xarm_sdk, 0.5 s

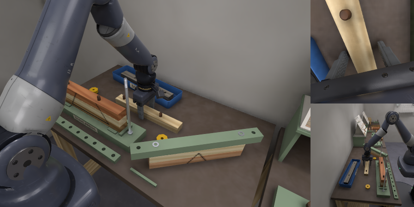R 518 24 820, 0 0 -100, -100 -2 0, 64. Base. Camera 26 -363 1363, 64 45 -62, 58 -81 2
arm.set_servo_cartesian([517.5, 23.8, 819.7, -179.8, -0.2, -88.8])
arm.set_gripper_position(492)
base.move(0.0, 0.0, 0.0)

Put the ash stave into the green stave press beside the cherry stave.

arm.set_servo_cartesian([518.3, 24.0, 816.2, -179.7, -0.1, -88.8])
arm.set_gripper_position(183)
base.move(0.0, 0.1, 0.0)
